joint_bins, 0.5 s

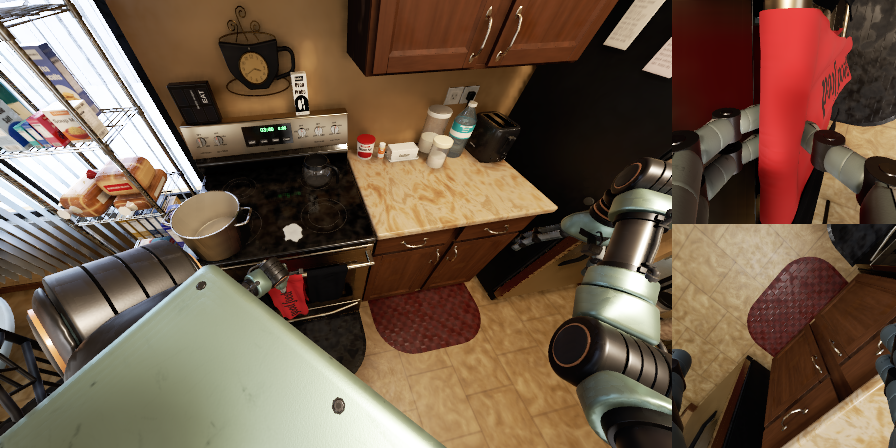R joints 58 0 57 -1 -115 -90, 654 -239 1164, 0 0 -100, 0 100 0, 126, tips 0 -75 146, 12 74 147, -12 74 147. L joints -25 26 98 4 -59 57, 323 435 824, 25 29 -92, -65 -66 -38, 18, tips 0 16 146, 12 -18 147, -12 -18 147. Torso joints 887. Head 34 50. Camera 109 37 1645, 53 36 -77, 56 -83 0

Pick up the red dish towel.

127 129 130 129 127 128 255 128 128 128 128 128 128 128 128 128 123 131 138 128 122 132 12 128 122 126 128 133 127 128 133 127 128 128 128
